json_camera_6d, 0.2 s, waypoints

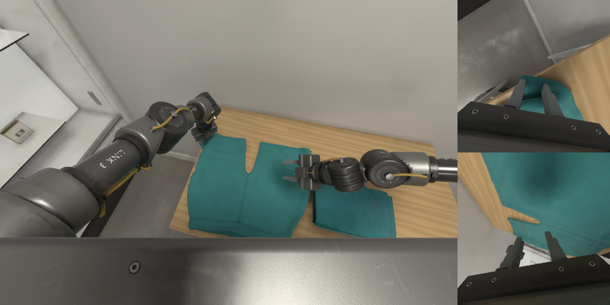R 215 66 664, -47 3 88, 0 100 -4, 45. L -120 -63 903, -11 39 92, 83 -47 30, 34. Base. Head 0 58. Camera 756, 0 -53 -85
{"right": {"position": [0.215, 0.066, 0.664], "rotation": [0.884, 0.015, 0.467, 0.002, 0.999, -0.037], "gripper": 0.045}, "left": {"position": [-0.120, -0.063, 0.903], "rotation": [-0.549, -0.790, 0.271, 0.829, -0.474, 0.298], "gripper": 0.034}, "base": [0.000, 0.000, 0.000], "head": [0.001, 1.012]}

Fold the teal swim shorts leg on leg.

{"right": {"position": [0.215, 0.066, 0.664], "rotation": [0.884, 0.015, 0.467, 0.002, 0.999, -0.037], "gripper": 0.045}, "left": {"position": [-0.120, -0.060, 0.905], "rotation": [-0.549, -0.791, 0.270, 0.829, -0.474, 0.298], "gripper": 0.034}, "base": [0.000, 0.000, 0.000], "head": [0.001, 1.011]}
